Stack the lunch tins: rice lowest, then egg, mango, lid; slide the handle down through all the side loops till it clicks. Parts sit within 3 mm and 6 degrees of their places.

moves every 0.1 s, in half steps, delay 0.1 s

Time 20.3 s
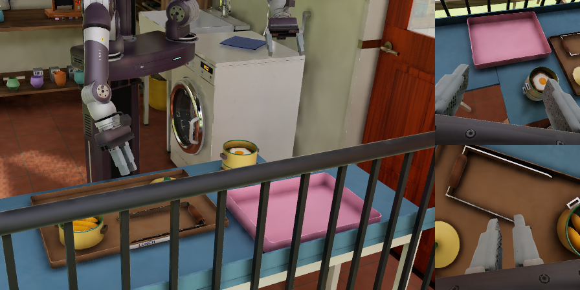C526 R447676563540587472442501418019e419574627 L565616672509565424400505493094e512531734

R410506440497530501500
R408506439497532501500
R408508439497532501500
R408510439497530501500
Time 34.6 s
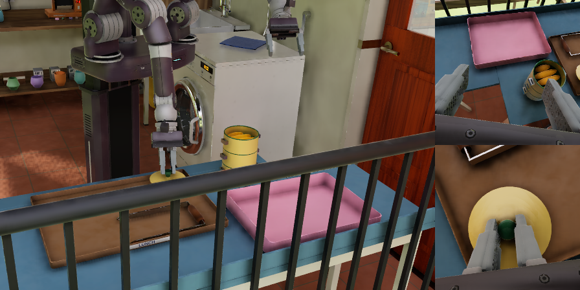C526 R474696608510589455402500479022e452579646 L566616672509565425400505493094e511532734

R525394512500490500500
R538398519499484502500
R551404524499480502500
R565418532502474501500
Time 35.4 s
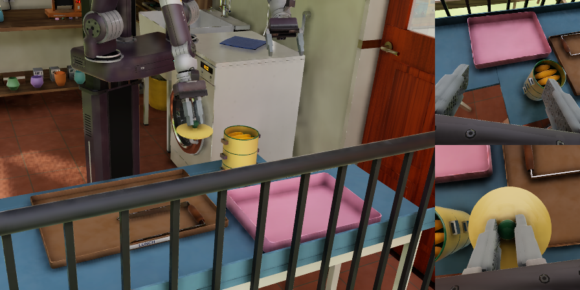C526 R496658619522589460413499450022e454546656 L566616673509565425400505493094e511532734

R593494548501462498500
R585504545501464498500
R574508540501468498500
R555508529501476498500
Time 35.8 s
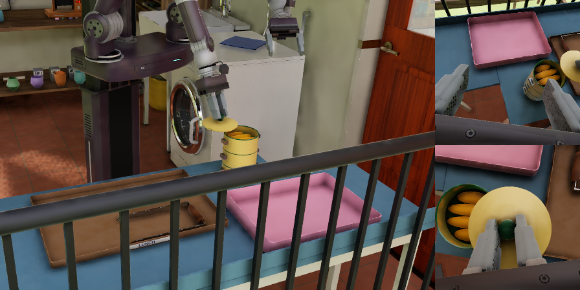C526 R516657629532589467430499428022e463547660 L566616673509565425400505493094e511532734

R535506520501484498500
R516502509
R503500504500498500500
hold
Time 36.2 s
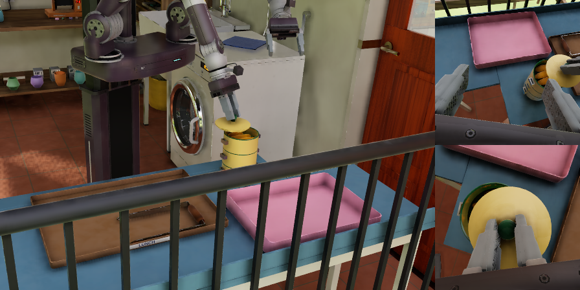C526 R524659634536589472440499420022e467549660 L566616673509565424400505493094e511532734

hold
hold
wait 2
R496500500
hold
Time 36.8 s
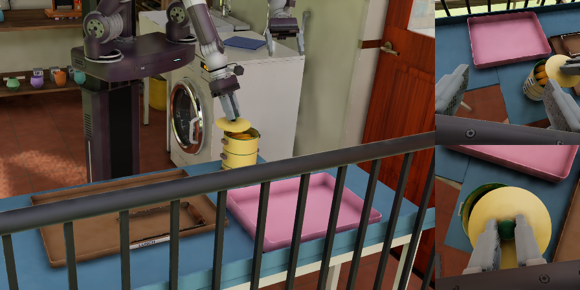C526 R525659634536589472440499420022e467549660 L566616673509565424400505493094e511532734

hold
hold
R514502503 Le508492498
R530506508
R534512510499500497500
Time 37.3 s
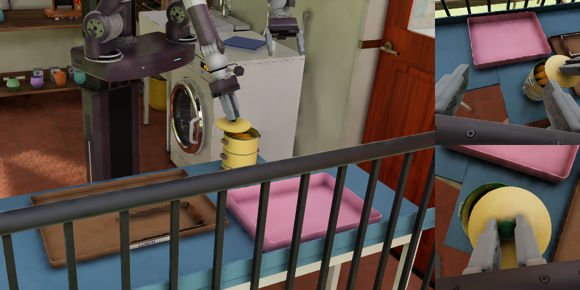C526 R526659634536589472440499420022e469550660 L566615673509565424400505493094e512531734

R526516508
R514514503
R503514502
R497516501
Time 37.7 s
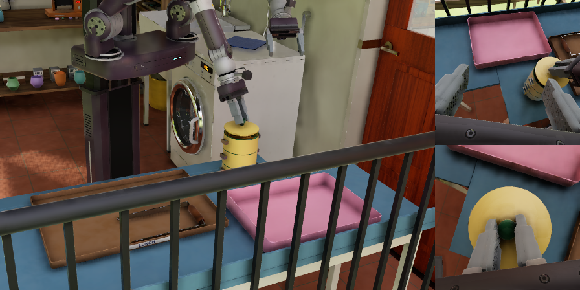C526 R532663635537589472440499420022e473554661 L566616673509565424400505493094e512531734

R497512501
R496506500
hold
R496500500
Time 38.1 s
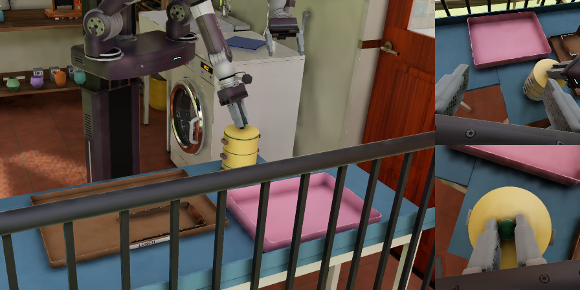C526 R532666636537589472440500420022e474557661 L566616673509565424400505493094e512531734

hold
R498500499500500500518
hold
hold
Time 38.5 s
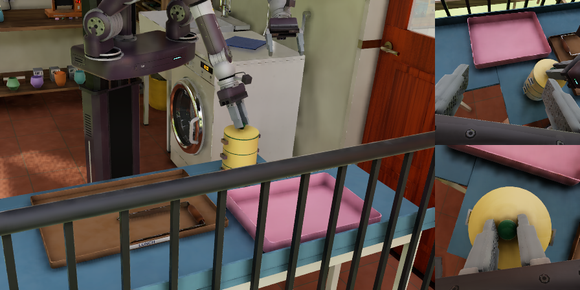C526 R532666635537588472440500420041e474557661 L566616673509565424400505493094e512531734

R496498500
R495494502
R493480505
R487464507500500500504
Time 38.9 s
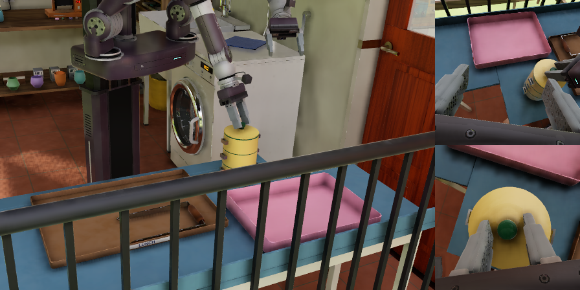C526 R532665636537589472440500420040e474557661 L566616673509565424400505493094e512531734

R482454504
R477452496502502501500
R468466471501508503500
R461484443503512504500
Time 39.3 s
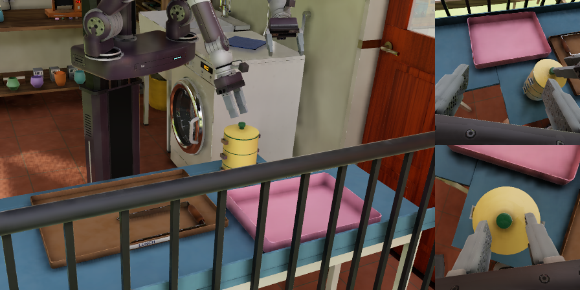C526 R528656635536589472439500421044e470548662 L566616673509565424400505493094e512531734

R458504424504514505500
R458520412504516505500
R459530410504518505500
R461534411504518505500
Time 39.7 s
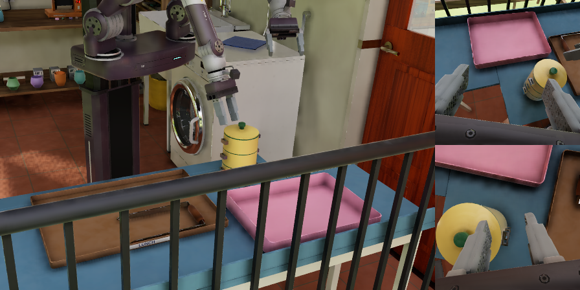C526 R519658618530591471431500428044e467547652 L566616673509565424400505493094e512531734

R462538412503516504500
R464540413503516504500
R466544414503516504500
R469544413503516502500
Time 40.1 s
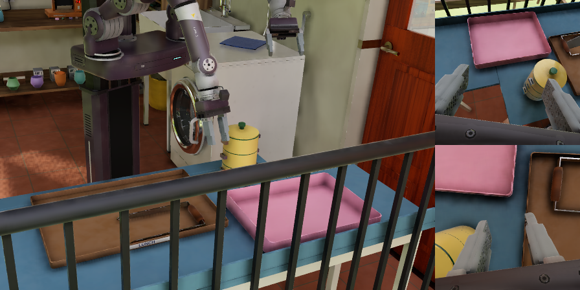C526 R512667598524593471422500437044e467554639 L566616673509565424400505493094e512531734

R470546414503516502500
R469548416503516502500
R470552419503516502500
R471552422503514502500
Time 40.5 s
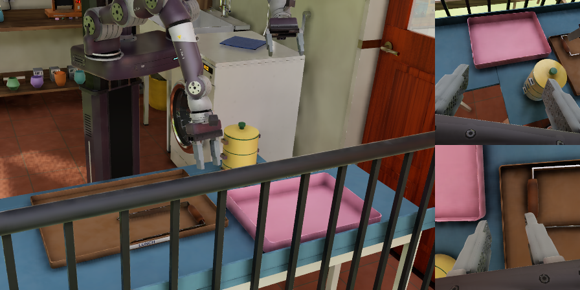C526 R505678579518594471415500447044e465566626 L566616673509565424400505493094e512531734

R474552432503512502500
R479548444502512501500
R485536466500508500500
R491526483
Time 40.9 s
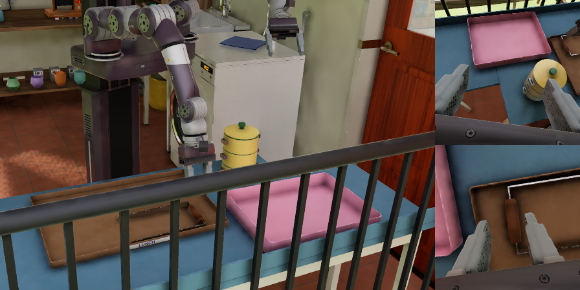C526 R499689565514595473410501455044e463581617 L566616672509565425400505493094e512530734

R496514495
hold
R499498502
hold
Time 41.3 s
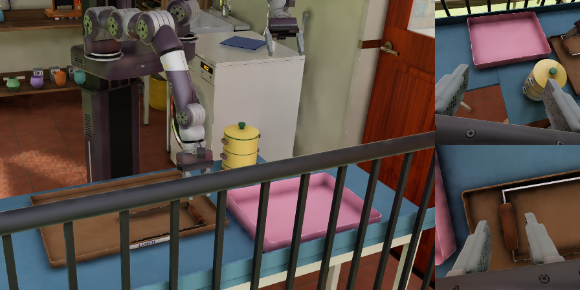C526 R499692564514595472410500456044e462585615 L566616672509565425400505493094e512530734

hold
hold
R501498503
R501496503
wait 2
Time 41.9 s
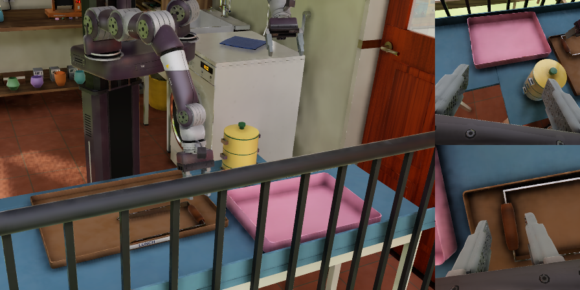C526 R499692564514595472410500456044e462585615 L566616672509565425400505493094e512531734

R499498502
hold
R498508508500502500500
R494522515
R491538520501502503500
R491554520
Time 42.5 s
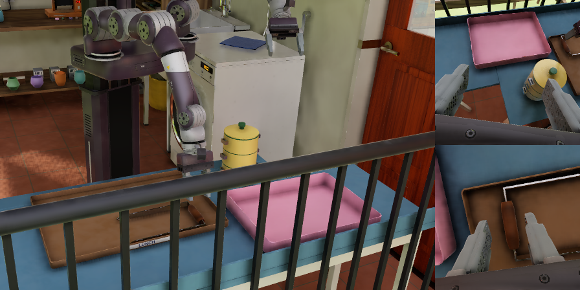C526 R499694566514595472410500457044e463586615 L566616672509565425400505493094e512531734

R495554513
R498544503
R501534498
R499526497
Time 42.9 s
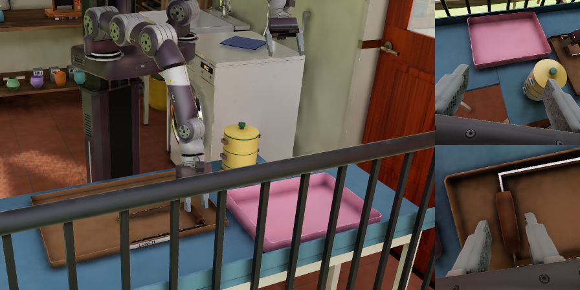C526 R498706568512595473410499457044e464595615 L566616672509565425400505493094e512530734

R498518499
hold
hold
hold
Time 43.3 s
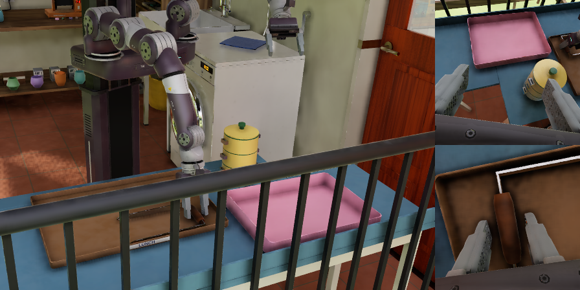C526 R498711568512595473410500457044e464600615 L566616672509565425400505493094e512530734

hold
R500498500500500500460
R500498500500500500460
R499498502500500500476
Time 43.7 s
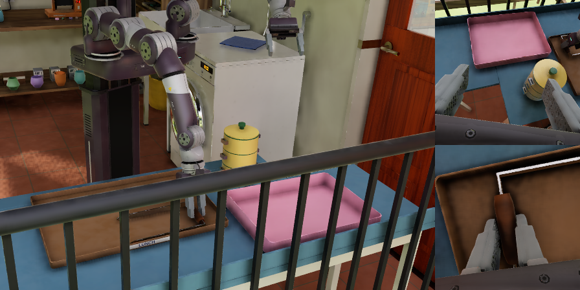C526 R498710567512595473410500457022e464600615 L566616672509565425400505493094e512531734

hold
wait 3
Re493510508 Le503504499
hold
Re490514513 Le501504498
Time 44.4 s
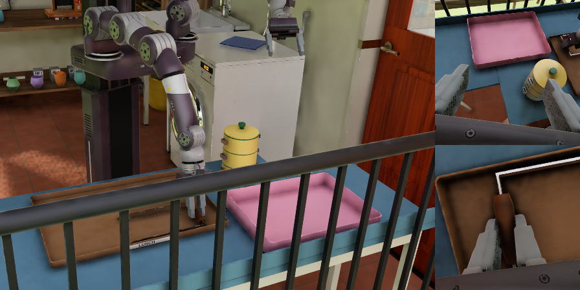C526 R498710567513595473410500457022e463601616 L566616672509565424400505493094e512531734

Re488518514
Re486520517
Re486522517
Re485524519
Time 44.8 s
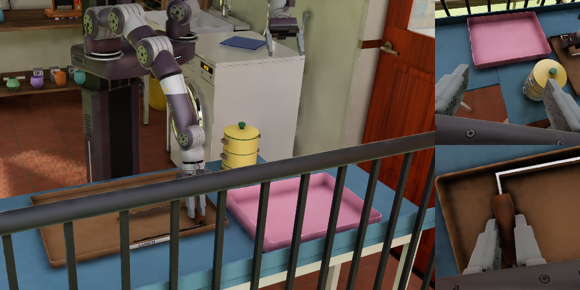C526 R498710567512595473410500457022e461604619 L566616672509565425400505493094e512531734

R497494501e486520517 Le503502499
R498476503499502497500e491492511 Le501504498
R502454508500504496500e496462507 Le500504500
R507426516504508493500
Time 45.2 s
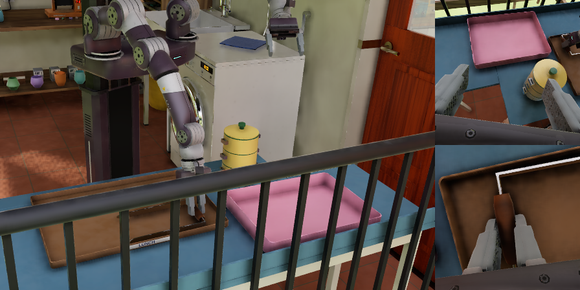C526 R498707568514595472409501458022e458606622 L566616672509565425400505493094e512531734

R511408525506514490500
R516400532507518483500
R520398539509520480500
R523400541508522477500
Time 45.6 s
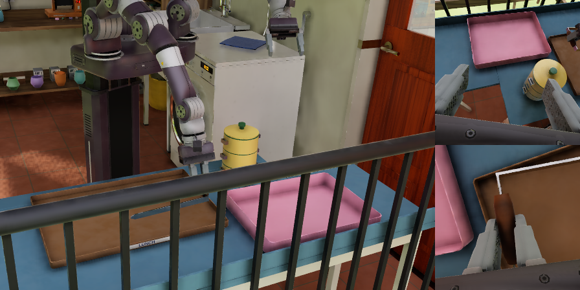C526 R502687573521594474406512469022e456588625 L566616672509565425400505493094e512531734

R524404543507524476500
R524406543505526475500
R524408543505526475500
R526412544504526472500
